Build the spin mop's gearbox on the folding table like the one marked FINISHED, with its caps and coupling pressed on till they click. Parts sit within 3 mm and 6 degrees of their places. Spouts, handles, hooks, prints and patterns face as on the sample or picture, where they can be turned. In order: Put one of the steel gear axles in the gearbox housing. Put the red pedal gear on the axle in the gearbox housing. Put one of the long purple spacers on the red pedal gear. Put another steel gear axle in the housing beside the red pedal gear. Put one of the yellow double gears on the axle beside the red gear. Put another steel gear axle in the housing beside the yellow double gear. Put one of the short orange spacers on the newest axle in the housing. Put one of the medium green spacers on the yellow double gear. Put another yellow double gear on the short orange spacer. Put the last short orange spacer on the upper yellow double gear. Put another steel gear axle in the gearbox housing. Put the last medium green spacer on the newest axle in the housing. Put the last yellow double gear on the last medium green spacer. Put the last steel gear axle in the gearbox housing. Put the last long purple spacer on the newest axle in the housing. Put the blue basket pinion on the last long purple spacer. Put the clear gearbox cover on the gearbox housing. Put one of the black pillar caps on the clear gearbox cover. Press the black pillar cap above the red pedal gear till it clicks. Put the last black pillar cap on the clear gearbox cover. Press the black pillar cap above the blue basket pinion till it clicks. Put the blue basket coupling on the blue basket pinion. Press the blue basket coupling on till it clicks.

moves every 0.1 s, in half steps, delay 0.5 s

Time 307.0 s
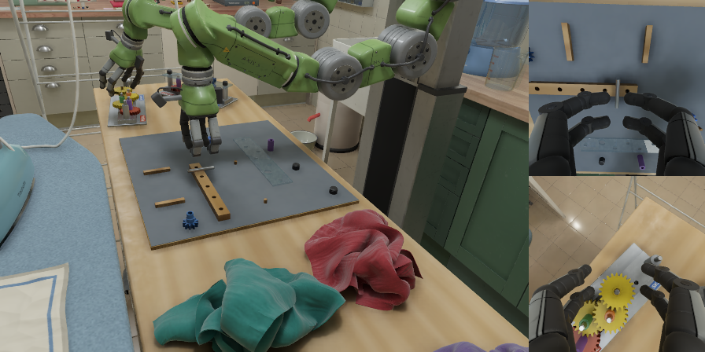C529 R394595552458588522546500589070t518457647i518543647m482543647r482457647e496547557 L472592442500600500459500591017t518516631i518484631m482484630r482516630e543554464

L564480405500466498500
L568482408500464498500
L572484411498464500500
L577484414498464500500
L582484420500464500500
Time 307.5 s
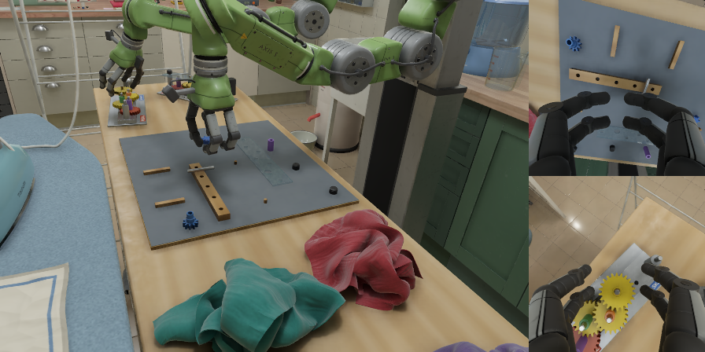C529 R394595552458588522546500589070t518457647i518543647m482543647r482457647e496547557 L483584424499600500440499580017t518516631i518484631m482484630r482516630e548549457

L587486425500464498500
L592486432498464498500
L597486439498464500500
L602488446500462500500
L604488450500464498500
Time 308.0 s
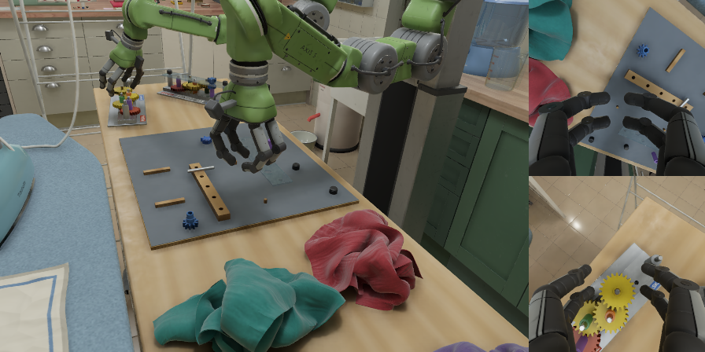C529 R394595552458588522546500589070t518457647i518543647m482543647r482457647e496547557 L502580400499600500417499556017t518516631i518484631m482484630r482516630e557546448

L605488457498464498500
L604492463498466498500
L599496468500470500500
L592500473500472500500
L579504479500476498500
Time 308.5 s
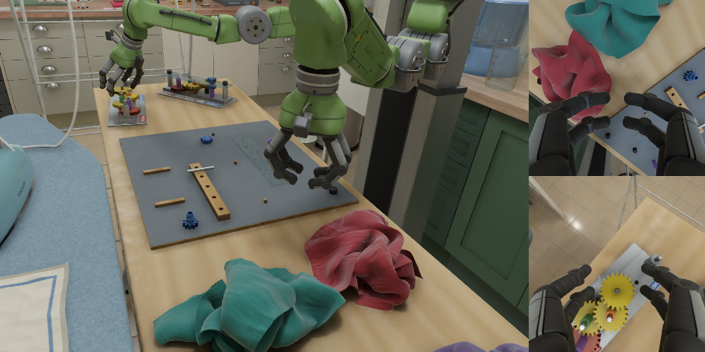C529 R394595552458588522546500589070t518457647i518543647m482543647r482457647e496547557 L527577384499600500404499526017t518516631i518484631m482484630r482516630e568543444

L565508485500480498500
L551512488498484498500
L538514492498488498500
L523514496
L510512500500498500500
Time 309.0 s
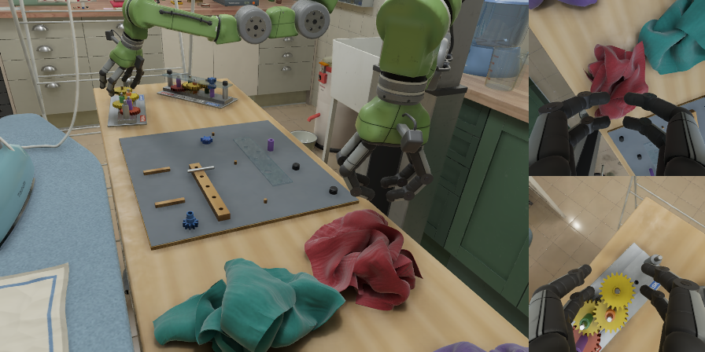C529 R395595552458588522546500589070t518457647i518543647m482543647r482457647e496547557 L551577376499600500400499500017t518516631i518484631m482484630r482516630e578542443

L504506501
L502502502
hold
hold
hold
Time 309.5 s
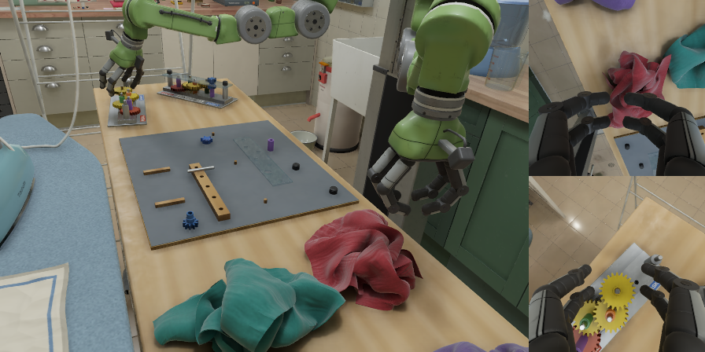C529 R394595552458588522546500589070t518457647i518543647m482543647r482457647e496547557 L560580374500600500400500491017t518516631i518484631m482484630r482516630e582545443

hold
L499498504
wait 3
R502488502
R502478502
R502466500
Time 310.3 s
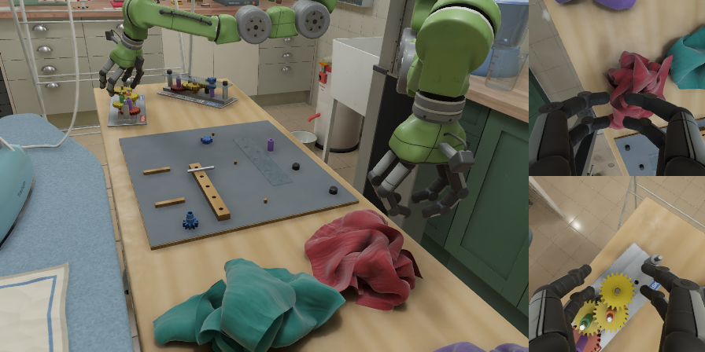C529 R394595552458588522546500589070t518457647i518543647m482543647r482457647e496547557 L560581374500600500400500491017t518516631i518484631m482484630r482516630e582546443

R507460495500498500500t500503500i500497500m500497500r500503500
R517460481502494502500t500508500i500492500m500492500r500508500
R533470463503490505500t500512500i500488500m500488500r500512500
R546478443503486507500t500512500i500488500m500488500r500512500
R557484428503484507500t500512500i500488500m500488500r500512500
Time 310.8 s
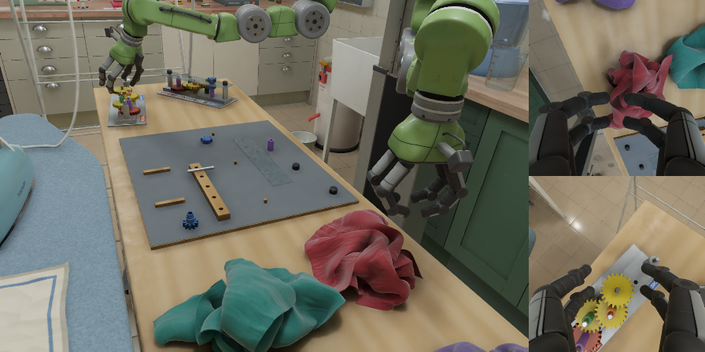C529 R395591552457588522546500589070t518457647i518543647m482543647r482457647e496546557 L560581374500600500400500491017t518516631i518484631m482484630r482516630e581546443

R566490418503480507500t500512500i500488500m500488500r500512500
R570494410503478509500t500502499i500497499m500497499r500503499
R572500409503478509500t500506498i500490497m500491497r500509497
R572502409503478509500t500504500i500496500m500496500r500504500
R572504411501478508500t500503501
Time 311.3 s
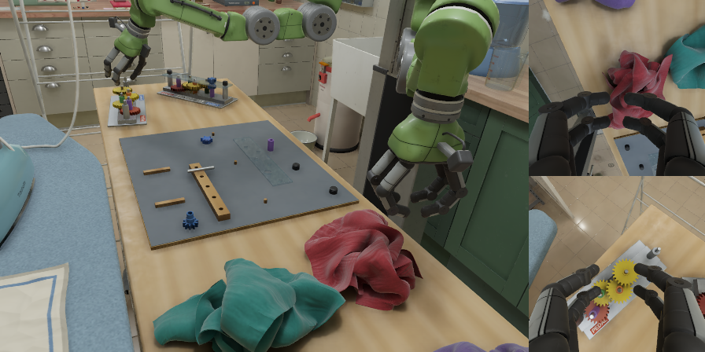C529 R403584540452585519537500593042t518472647i518529647m482530647r482471647e504548554 L560581374500600500400500491017t518516631i518484631m482484630r482516630e581546443

R572504411500478510500t500499501i500501501m500502501r500498501
R572506411500478510500t500505499i500491498m500492498r500508498
R572506411500478510500t500501500i500499500m500498500r500502500
R572506411501478508500t500504499i500495499m500494499r500506499
R572506411501476508500t500498500i500503501m500502501r500498501
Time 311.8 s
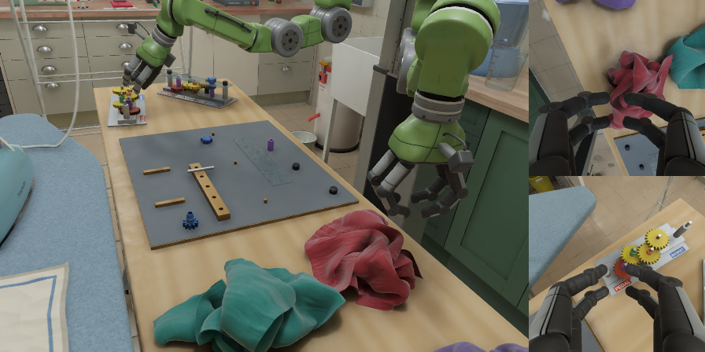C529 R423583513441580510516500599023t518480647i518520646m482520646r482480646e520555549 L560581374500600500400500491017t518516631i518484631m482484630r482516630e581546443

R572506411498476510500i500503501
R571506413498478510500t500498501r500497501
R571506413498478510500
R572504411496478510500
R571508413496476510500
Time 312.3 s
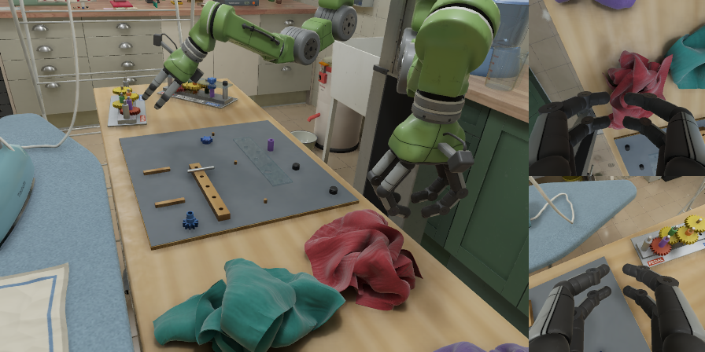C529 R442585489433574498496499600018t518482646i518516646m482517646r482484646e531559547 L560581374500600500400500491017t518516631i518484631m482484630r482516630e581546443

R571510415497476508500
R566512422497480508500
R559514429497482508500
R550518441497484506500
R542518452497486506500
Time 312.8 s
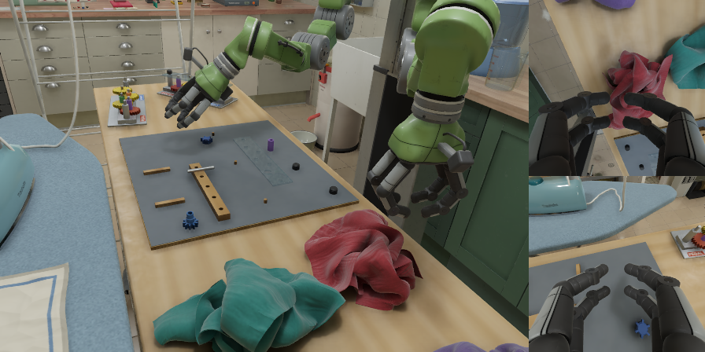C529 R458586467429568484478500598022t518481647i518519647m482518646r482481646e538562543 L560581374500600500400500491017t518516631i518484631m482484630r482516630e581546443

R530520464497490504500
R523520473497492504500
R514518486498494502500
R507514495
R502506500
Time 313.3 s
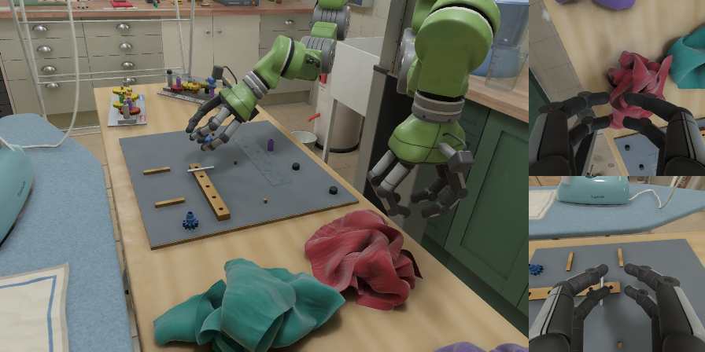C529 R472590449428563472463499593022t518481647i518519647m482518646r482481647e542563539 L560581374500600500400500491017t518516631i518484631m482484630r482516630e581546443

hold
hold
hold
hold
hold
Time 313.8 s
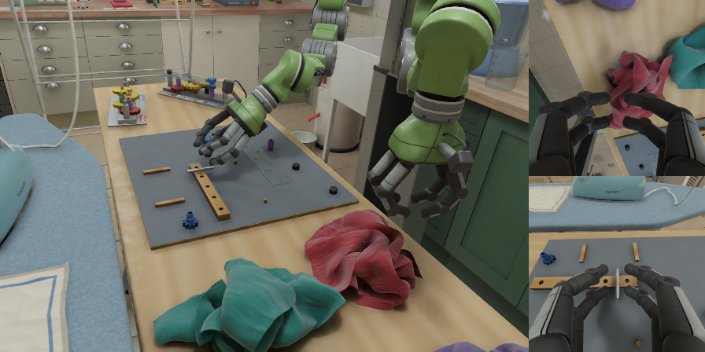C529 R476595444428562468460500591022t518481647i518519647m482518646r482481647e543564538 L560581374500600500400500491017t518516631i518484631m482484630r482516630e581546443

R499498504
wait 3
R502504502500502500500
R502508502500504500500
R502512502500504500500
R502512502500504500500
R502516502
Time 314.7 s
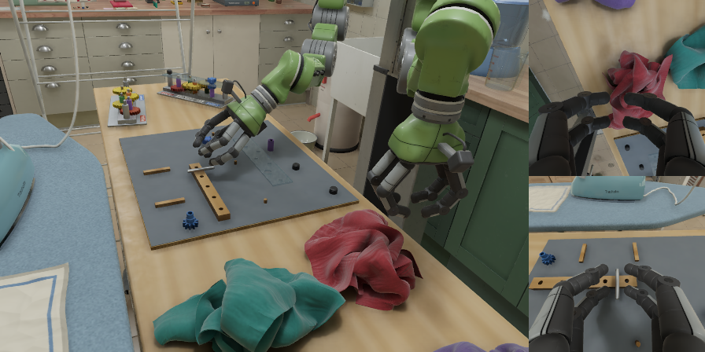C529 R475595444428562468460500591022t518481647i518519647m482518646r482481647e543564538 L560581374500600500400500491017t518516631i518484631m482484630r482516630e581546443

R501518504
R501518504
R502512502
R500506502
hold
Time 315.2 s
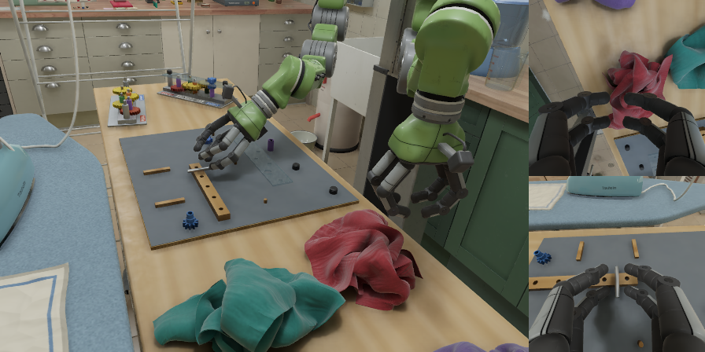C529 R476598444427562471462500593022t518481647i518519647m482518646r482481647e543565537 L560581374500600500400500491017t518516631i518484631m482484630r482516630e581546443

hold
Rt500503500i500497500m500498500r500503500
Rt500505500i500495500m500496500r500505500
Rt500505500i500495500
Rt500505500i500495500m500496500r500505500
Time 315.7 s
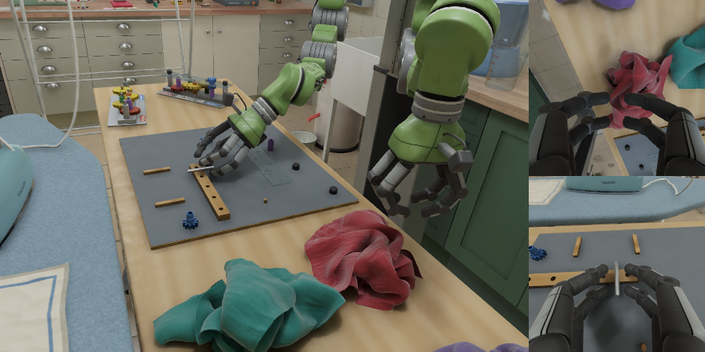C529 R475601444427562471462500593022t518481647i518519647m482518646r482481647e543565537 L560581374500600500400500491017t518516631i518484631m482484630r482516630e581546443

R502498502t500505500i500495500m500496500r500505500
Rt500505500i500495500m500496500r500505500
Rt500505500i500495500m500496500r500505500
Rt500505500i500495500m500496500r500505500
Rt500503500m500499500r500501500
Rt500503498i500495497m500494497r500506497
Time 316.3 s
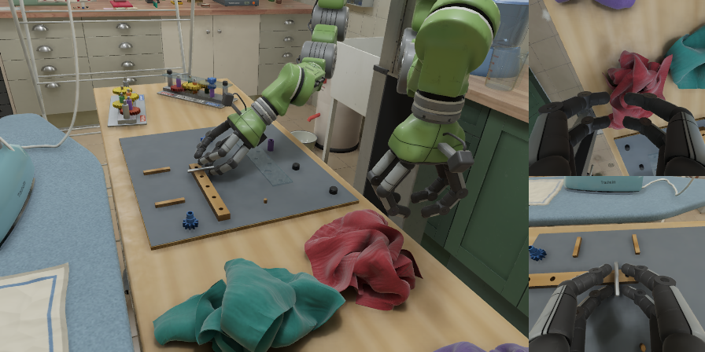C529 R475601444427562471462500593010t518487647i518513647m482514646r482487647e543565537 L560581374500600500400500491017t518516631i518484631m482484630r482516630e581546443

Rt500507495i500488493m500487494r500513493
Rt500507496i500489494
Rt500501499i500498499m500496498r500505498
Ri500498499
R502496502
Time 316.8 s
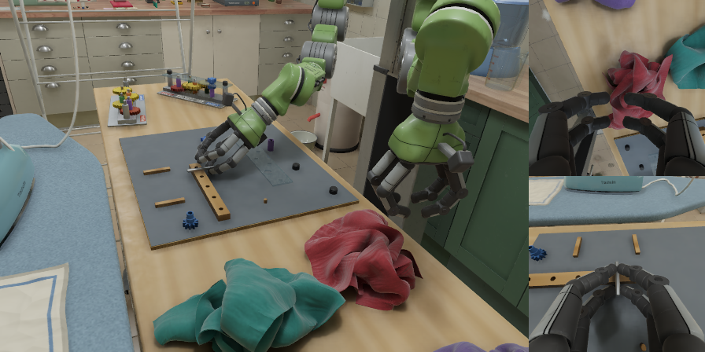C529 R476601444427562471462500593000t518494647i518507647m482511647r482491647e543565537 L560581374500600500400500491017t518516631i518484631m482484630r482516630e581546443

R502490502
R502482502
R499468504
R499460506
R493456515503492492500
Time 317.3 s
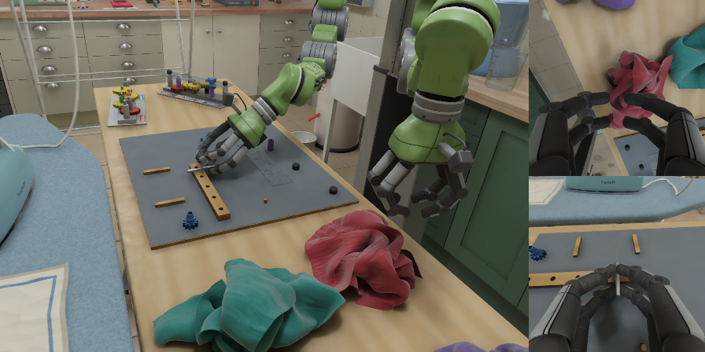C529 R476601444427562471462500593000t518493646i518506646m482511646r482491646e543565537 L560581374500600500400500491017t518516631i518484631m482484630r482516630e581546443

R487460528507484483500
R481464541512474476500
R476470549517468472500
R469474554522462467500
R464478557526456464500
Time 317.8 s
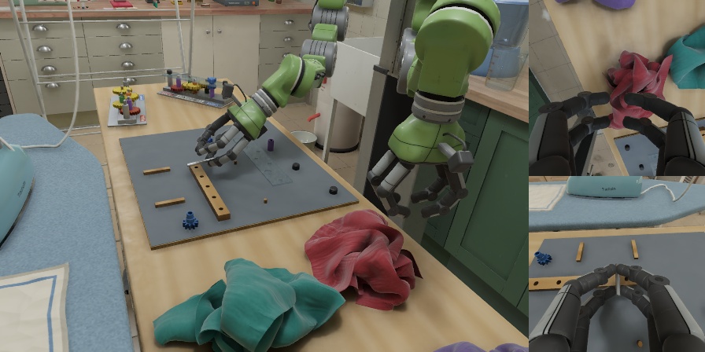C529 R475594445428563470462500592000t518493646i518506646m482511646r482491646e543564538 L560581374500600500400500491017t518516631i518484631m482484630r482516630e581546443

R460480556532452465500
R461484554536452465500
R461488552540452468500
R462492548543452473500e420432454
R464496545544452477500e425436449
